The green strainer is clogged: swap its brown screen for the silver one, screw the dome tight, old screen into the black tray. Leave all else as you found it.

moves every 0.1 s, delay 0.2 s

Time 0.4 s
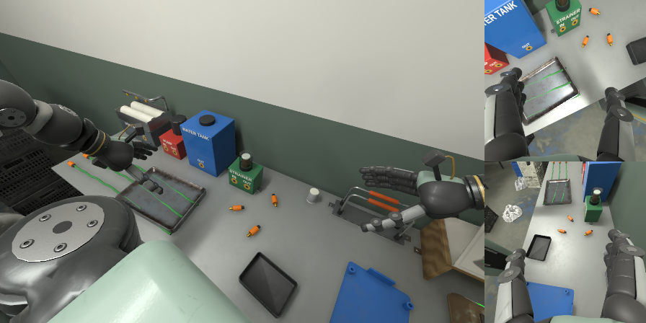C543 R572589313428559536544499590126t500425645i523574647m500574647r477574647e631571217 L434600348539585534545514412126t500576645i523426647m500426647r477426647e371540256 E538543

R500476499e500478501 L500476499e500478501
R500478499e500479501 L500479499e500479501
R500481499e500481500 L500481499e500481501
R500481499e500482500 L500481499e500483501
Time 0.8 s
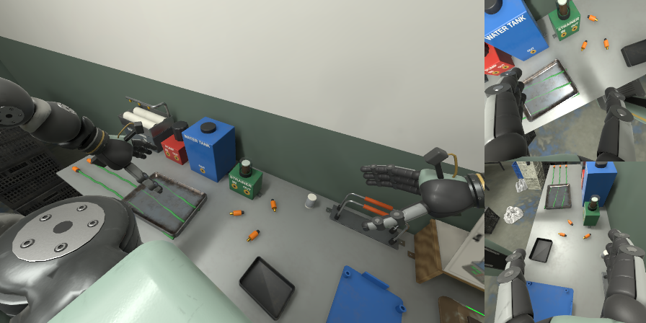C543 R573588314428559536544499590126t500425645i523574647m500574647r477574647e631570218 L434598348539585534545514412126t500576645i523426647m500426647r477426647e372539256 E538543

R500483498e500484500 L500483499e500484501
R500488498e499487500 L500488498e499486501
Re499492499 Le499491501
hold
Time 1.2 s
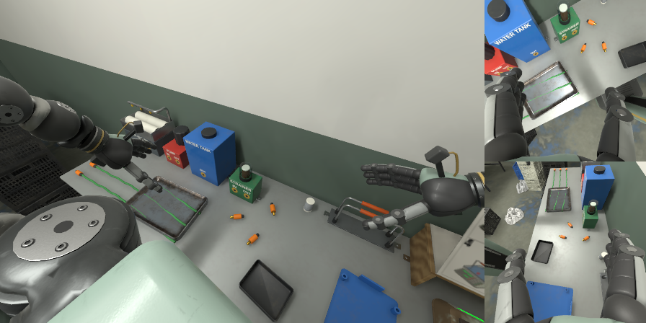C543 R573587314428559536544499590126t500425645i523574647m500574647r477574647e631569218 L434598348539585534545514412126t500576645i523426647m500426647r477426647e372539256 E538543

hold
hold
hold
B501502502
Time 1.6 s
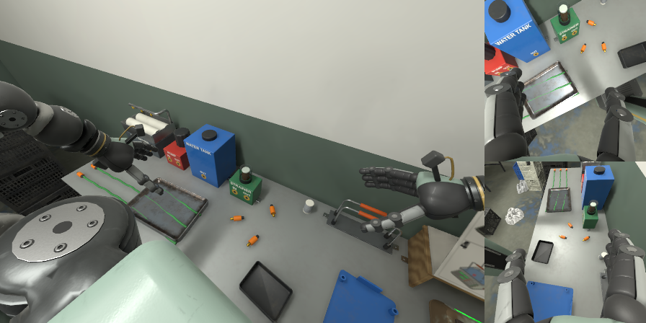C543 R573590314428559536544499590126t500425645i523574647m500574647r477574647e631570217 L434600348540585534545514412126t500576645i523426647m500426647r477426647e372539256 E538543

B504512513
B509526530
B513536541
B513536541
B510528531
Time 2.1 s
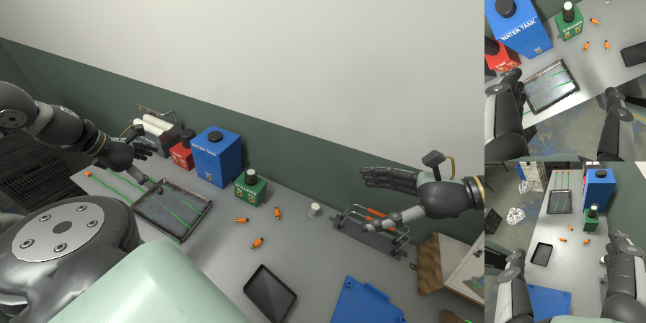C543 R572589314428558537544498590126t500425645i523574647m500574647r477574647e629570220 L433599349539585534545515412126t500576645i523426647m500426647r477426647e370539259 E538543

B505513515
hold
hold
hold
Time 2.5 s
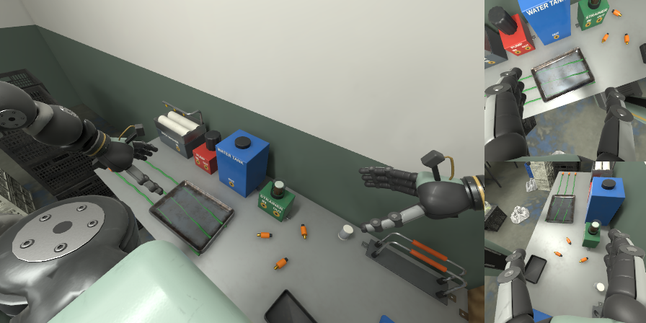C544 R573590312428560536544499590126t500425645i523574647m500574647r477574647e633569213 L435601347540585533545513412126t500576645i523426647m500426647r477426647e374538252 E539543

hold
hold
hold
hold
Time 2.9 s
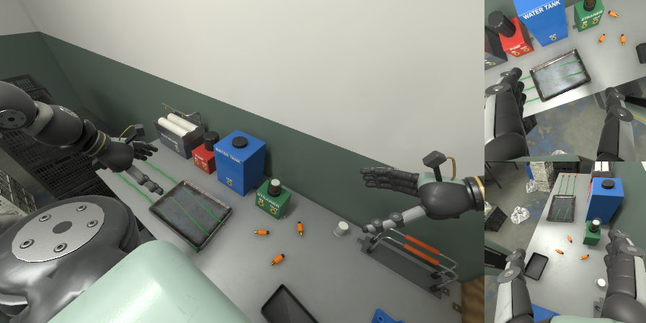C543 R573589314428559537544498590126t500425645i523574647m500574647r477574647e629570219 L434599348539585534545515412126t500576645i523426647m500426647r477426647e370539258 E538543

hold
hold
E498501
E481506
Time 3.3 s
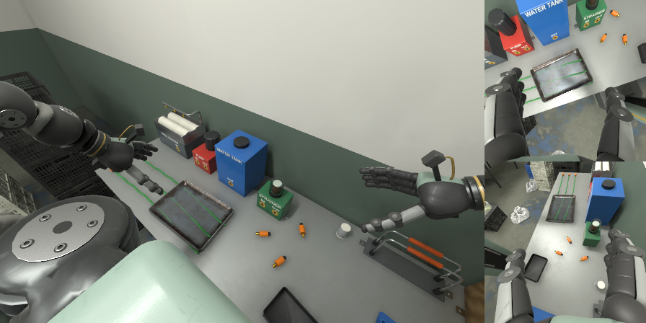C543 R573589313428559536544499590126t500425645i523574647m500574647r477574647e631570217 L434600348540585534545514412126t500576645i523426647m500426647r477426647e372539256 E538543

E452515
R499499499 E419526
L500499498 E396533
E392534
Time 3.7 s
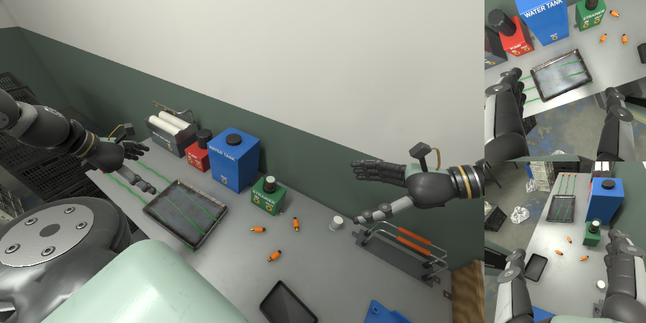C544 R569589317427559533541499591126t500425645i523574647m500574647r477574647e631570223 L429600345538585535549514414126t500576645i523426647m500426647r477426647e370538251 E536543

E408529
E440519
hold
hold
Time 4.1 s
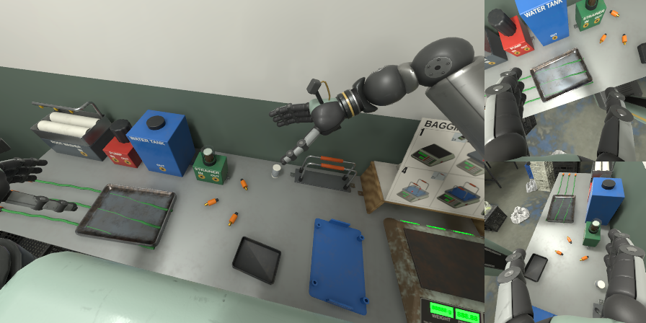C552 R526586339419559500499499600126t500425645i523574647m500574647r477574647e622567279 L387597308520585548580514442126t500576645i523426647m500426647r477426647e373536198 E512551

hold
hold
hold
hold
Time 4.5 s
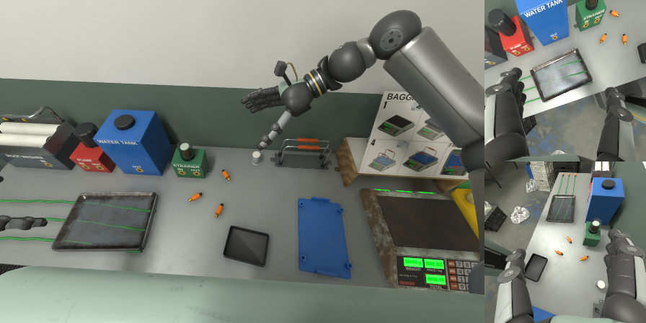C555 R510585343420559488484499599126t500425645i523574647m500574647r477574647e613566298 L377596291513585550588514454126t500576645i523426647m500426647r477426647e379535180 E503554

R500508499500504499500t500501500i500499500m500499500r500499500e505501496 L502501504501506502500t500498500i500502500m500502500r500502500e492509506
R500517498500510497500t500505500i500495500m500495500r500495500 L504504510502515504500t500495500i500505500m500505500r500505500e484516512
R499527497500518496500t500508500i500492500m500492500r500492500 L506508518504526508500t500492500i500508500m500508500r500508500e479512521
R499534497500525495500t500510500i500490500m500490500r500490500 L509512526507536512500t500490500i500510500m500510500r500510500
R499539496500529496500t500510500i500490500m500490500r500490500 L513514530509542513500t500490500i500510500m500510500r500510500
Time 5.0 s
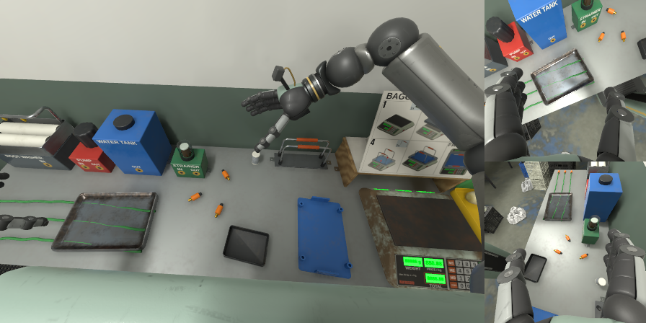C555 R509589343421561493491499600126t500426645i523572647m500572647r477572647e615567296 L377597293516585550582517445126t500574645i523428647m500428647r477428647e376538182 E503554

R498541496500529497500t500508500i500489500m500489500r500489500 L514514529509542513500t500491500i500511500m500511500r500511500e477494536
R498534497500524499500t500507499i500489499m500489499r500489499e502527485 L513511523508534511500t500493500i500511500m500511500r500511500e483493532
R499525498501518500500t500506499i500489499m500489499r500489499e489544486 L511508517507526509500t500494500i500511500m500511500r500511500
R500521497502515500500t500506500i500490500m500490500r500489500e474563483 L509506513506521508500t500494500i500511500m500511500r500511500
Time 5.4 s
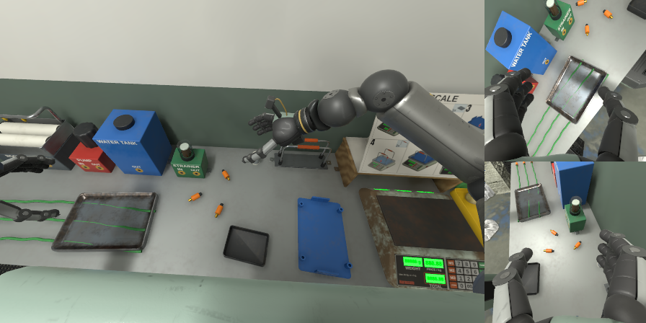C555 R508606342429566524531499595104t500437646i523559647m500559647r477559647e620577288 L382603305529584546534536413104t500563645i523441647m500441647r477441647e366538196 E503554

R500522497501515500500t500507499i500489500m500489500r500489500e466568479 L509506512506520508500t500493500i500510500m500510500r500510500
R499528498502520501500t500508499i500489500m500489500r500489500e469561470 L513507516508527510500t500492499i500504500m500504500r500504500
R498537499503527503500t500510500i500488500m500488500r500488500e478552457 L519509522510536514500t500491499i500504500m500504500r500504500
R498533498503525503500t500510500i500495500m500495500r500495500 L519508520509533514500t500491500
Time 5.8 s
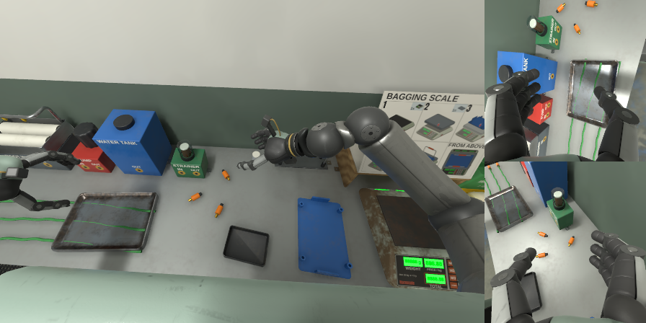C555 R508616342436566540551498586088t500443645i523548646m500548646r477548646e611601280 L386606311534584543501545411087t500557646i523452647m500452647r477452647e361537206 E503554

R499522497503517502500t500510500i500495500m500495500r500495500e488529461 L515504513507524511500t500498500i500504500m500504500r500504500
R499515497503512502500t500510500i500496500m500496500r500497500e486526462 L512502509506519509500t500502500i500500499m500500499r500500499
R500513498503512502500t500510500e485524460 L511502507505517509500t500499500i500500499m500500499r500500499
R499513498503512502500t500504500i500497500m500497500r500497500e486520462 L511502508505518509500i500501500m500501500r500501500
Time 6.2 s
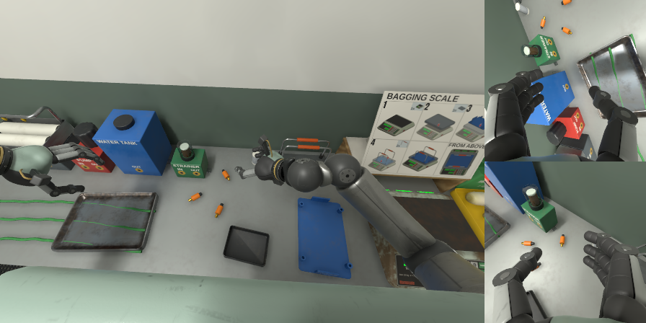C555 R507630342452561563579499562066t500454645i523538646m500538646r477537646e604619262 L394610320537585536449551431073t500548645i523457647m500457647r477457647e357539220 E503554

R499513499503511503500t500501500i500499500m500499500r500499500e489514469 L515502512507526513500t500487499i500506500m500506500r500506500
R501514499503510503500t500502500e491509478 L520503516509536518500t500499500i500500501m500500501r500500501
R502509500502507501500t500505500i500498500m500498500r500498500e494505489 L524503518509541521500t500499500i500499500m500499500r500499500
R502503500t500515498i500493499m500493499r500493499 L524502518508542522500t500502500i500497500m500497500r500497500
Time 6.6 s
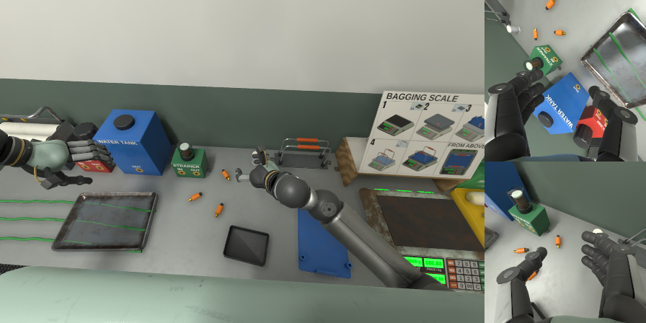C555 R506636342461558572588500547055t500461645i523534647m500534647r477534647e597628247 L399612325535588532423546456070t500546645i523459646m500459646r477459646e355541230 E503554

Rt500502500i500501500m500501500r500500501 L522501516507541521500i500498500
Ri500502500m500502500r500502500 L521500515507541520500m500499500
Re501500501 L516499511505533515500e508507539
L511499507503523511500e506496525
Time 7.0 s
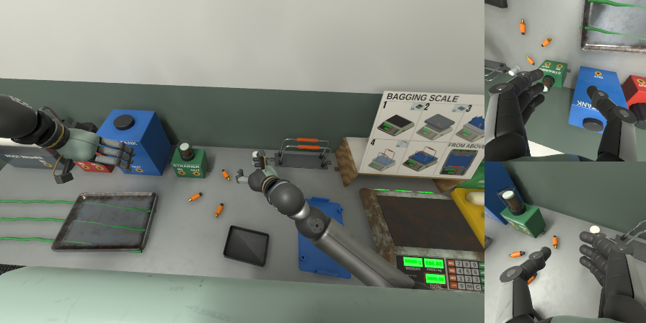C555 R507639342466557575591500542044t500469644i523530646m500530646r477530646e596629244 L409614333524594524404520518069t500545645i523458647m500458647r477458647e355550252 E503554

Re500500501 L507498505502518508500e505490519
L507500504501516507500e507491517
L507500506501516507500e505492517
L511500509502524509500e509488522
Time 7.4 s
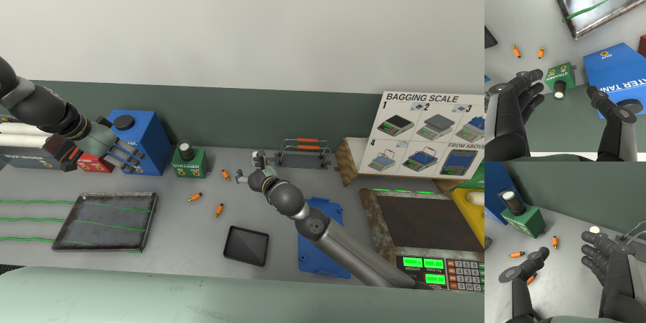C555 R507639342465556575591500542051t500465645i523534646m500534646r477534646e596629244 L413614337516596522417501555070t500545645i523457647m500457647r477457647e358550265 E503554

L516501514502535513500e514481532
L518502518501543514500e519472536
L519503519500546513500e523464534
L518504520500547511500e525466531
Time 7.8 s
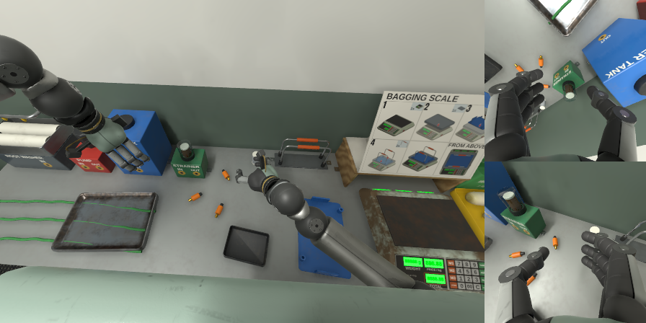C555 R507639342466556575591500542052t500464645i523534646m500534646r477534646e596629244 L418615341510598519444489582070t500545645i523457647m500457647r477457647e362545275 E503554

L517505519499547509500e526476530
L517507520499547508500
L518507521499547507500
L519507521498547506500
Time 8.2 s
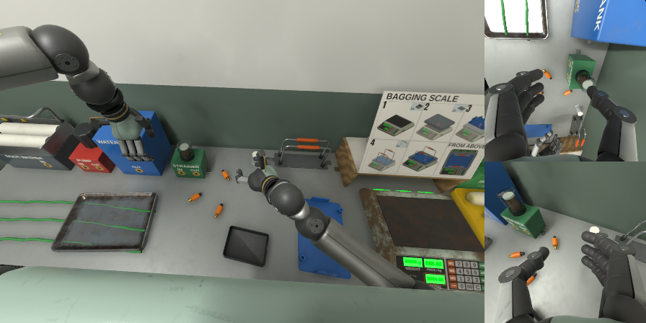C555 R507639342465556575591500542052t500464645i523534646m500534646r477534646e596628244 L425617350504599513514486598070t500545645i523457647m500457647r477457647e373531289 E503554

L519507521498547505500e531491527
L519507521497548505500e533491526
L519506521498548504500e534497526
L517506518498541503500e529502522
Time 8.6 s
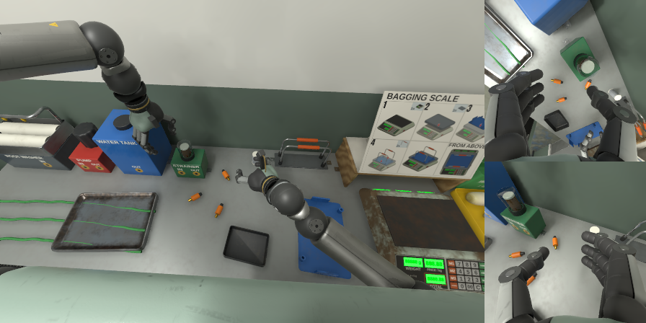C555 R507639342466556575591500542052t500464645i523534646m500534646r477534646e596628244 L433621360503600508576493565070t500545645i523457647m500457647r477457647e385527301 E503554

L512504513498530502500
L509503510499524501500
L508502509499522500500
L508502508499520501500
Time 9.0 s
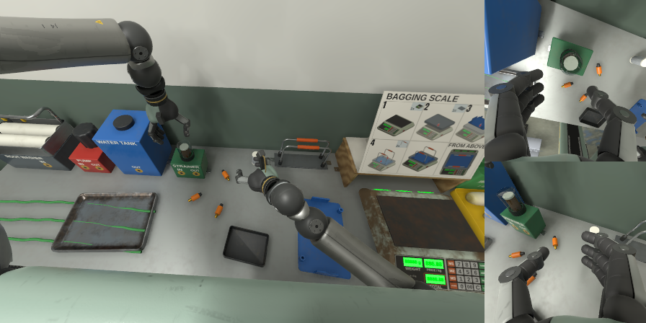C555 R507639342465556575591500542052t500464645i523534646m500534646r477534646e596628244 L439623368501600503599499515070t500545645i523457647m500457647r477457647e397527310 E503554

L507502507499517501500
L505501504499512500500
L503500501
hold
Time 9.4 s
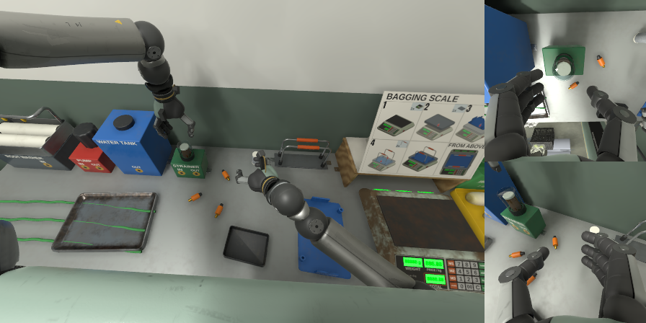C555 R507639342465556575591500542052t500464645i523534646m500534646r477534646e596628244 L443625372500600501598500483070t500545645i523457647m500457647r477457647e405526314 E503554

hold
hold
hold
hold
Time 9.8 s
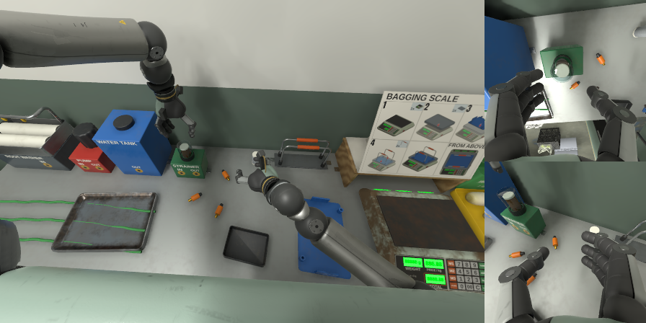C555 R507639342465556575591500542052t500464645i523534646m500534646r477534646e596628244 L444625373500600500597500475070t500545645i523457647m500457647r477457647e406526314 E503554

R500499498 L500498498
hold
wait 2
L500500499500501500500
L499506499500505500500t500499500i500501500m500501500r500501500
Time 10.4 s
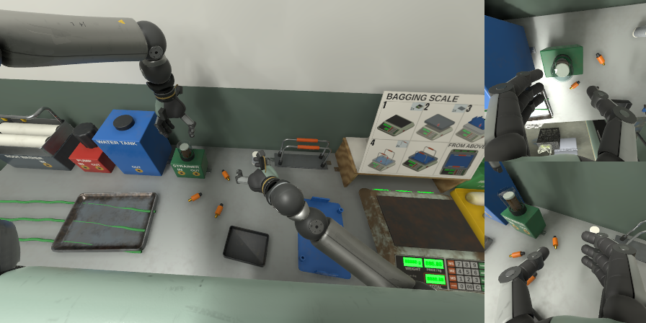C555 R507639341465556575591500542052t500464645i523534646m500534646r477534646e596628244 L444625373500600500597500476070t500545645i523457647m500457647r477457647e405526314 E503554

L499513500500510500500
L497521500500515501500
L496527500500518501500
L498527500501517500500
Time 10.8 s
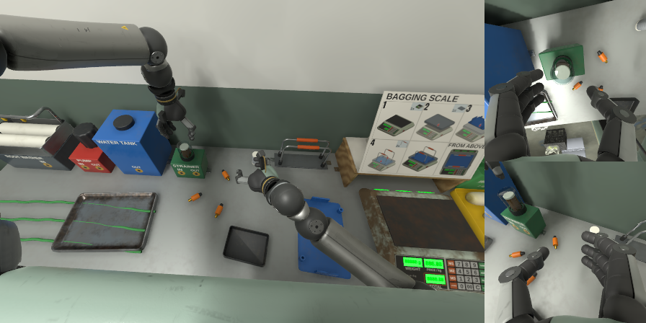C555 R507639341465556575591500542052t500464645i523534646m500534646r477534646e596628244 L443629373500600500594500465069t500544645i523458647m500458647r477458647e406527314 E503554

L499525500501513500500t500498500i500502500m500502500r500502500
L499525499500507500500t500495500i500505500m500505500r500505500
L499524499t500492500i500508500m500508500r500508500
L500521499t500489500i500511500m500511500r500511500
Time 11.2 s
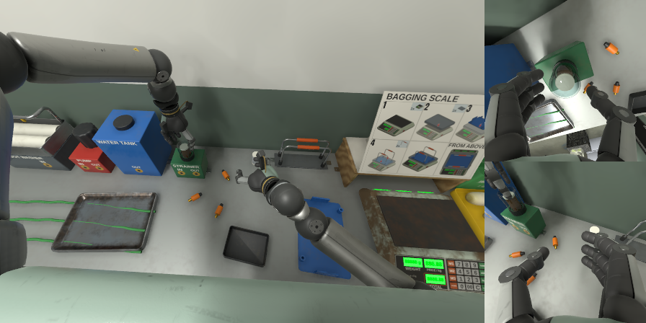C555 R507639341465556575591500542052t500464645i523534646m500534646r477534646e596628244 L442641373499600500584500445067t500544645i523459647m500459647r477459647e407533316 E503554

L501515499t500496500i500502500m500502500r500502500
L501507499t500493499i500503500m500503500r500503500
Lt500483496i500507498m500509498r500507498
L500500499t500473492i500513497m500515497r500513497
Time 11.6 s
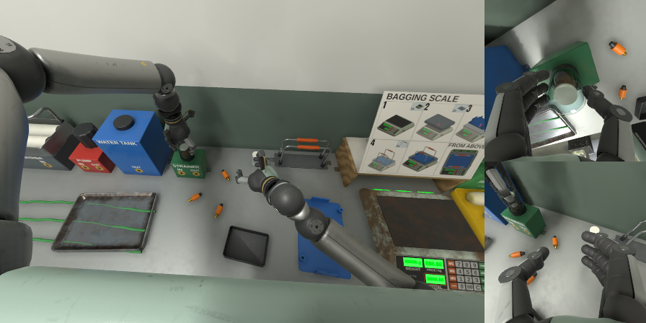C555 R507639341465556575591500542052t500464645i523534646m500534646r477534646e596628244 L442650373500600500583500445055t500537645i523466647m500465647r477467647e409538318 E503554

Lt500474492i500512497m500516496
Lt500472491i500512497m500522495r500511498
R499499499
Li500512498
Li500511498
L499499500500498500500
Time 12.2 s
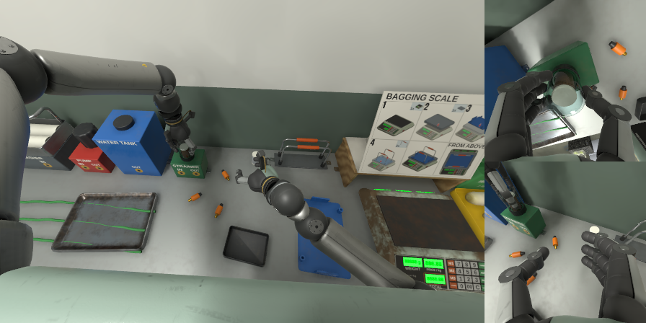C555 R507639341465556575591500542052t500464645i523534646m500534646r477534646e596628244 L442650373500600500583500445051t500533644i523472645m500465646r477473645e409539318 E503554

L499499500500491500500
L499499500500482500500
L499499500500471500500
L499499500501462500500
L499499501501455500500
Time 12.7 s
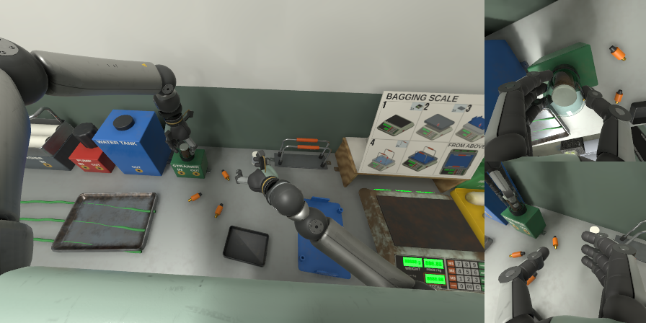C555 R507639341465556575591500542052t500464645i523534646m500534646r477534646e596628244 L442650373499600500590500455051t500533644i523472646m500465646r477473645e408539318 E503554

L499499501500449500500
L499499501500446500500
L499499501500446500500
L498499501500446500500e498510500
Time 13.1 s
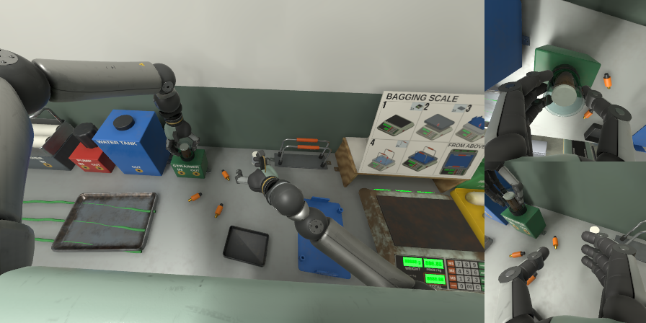C555 R507639341465556575591500542052t500464645i523534646m500534646r477534646e596628244 L442650374500600500598500518051t500533644i523472646m500465646r477473645e406544318 E503554

L498499501500447500500
L498499501500447500500
L498499501500446500500e500506500
L498499500500447500500e500501501
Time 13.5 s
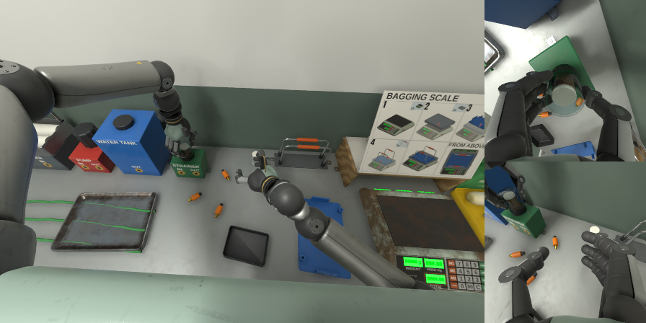C555 R507638341465556575591500542052t500464645i523534646m500534646r477534646e596629244 L442649374500600499556501583051t500533644i523472646m500465646r477473645e405548318 E503554

Re499500500 L498499500500446501500e501500501
L498499500500446501500e502501501
L498499500500447500500e500500501
Re499499500 L498499500500446500500e500501500
